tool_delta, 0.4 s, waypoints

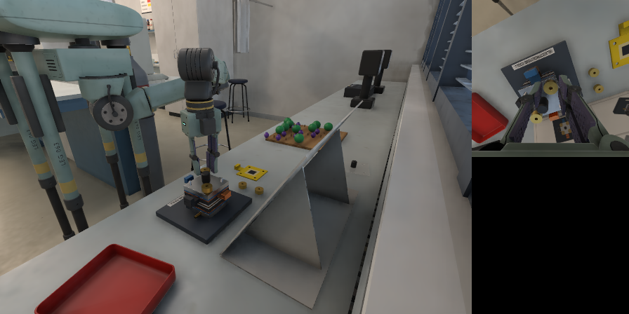R -85 273 541, 0 100 0, 85 0 53, 30. Base. Camera 386, 0 42 91, 100 1 0

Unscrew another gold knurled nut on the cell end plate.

R500500501500500460492 B500500500
